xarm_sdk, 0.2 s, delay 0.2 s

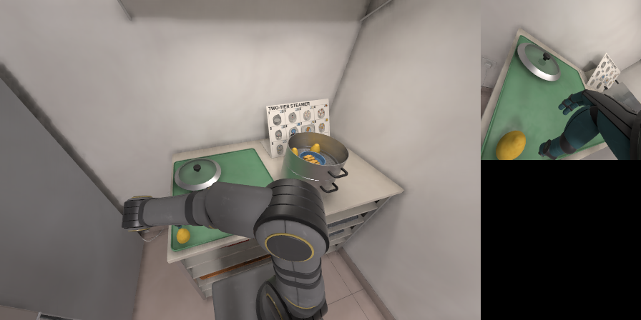R 352 231 117, 0 -1 -100, 77 -64 1, 62, tips 12 2 105, 18 77 105, 3 76 105. Base. Camera 21 136 618, 73 -21 -65, -27 -96 0
arm.set_servo_cartesian([352.2, 231.4, 117.4, 179.6, 0.4, 50.2])
arm.set_gripper_position(654)
arm.move_thumb(12.3, 1.8, 104.5)
arm.move_index(17.8, 76.7, 105.0)
arm.move_middle(3.4, 76.3, 105.3)
base.move(0.0, 0.0, 0.0)

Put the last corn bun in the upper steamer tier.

arm.set_servo_cartesian([340.5, 266.2, 91.0, 179.8, 0.2, 50.3])
arm.move_thumb(12.3, 1.6, 104.5)
arm.move_index(17.7, 76.9, 105.0)
arm.move_middle(3.5, 76.5, 105.3)
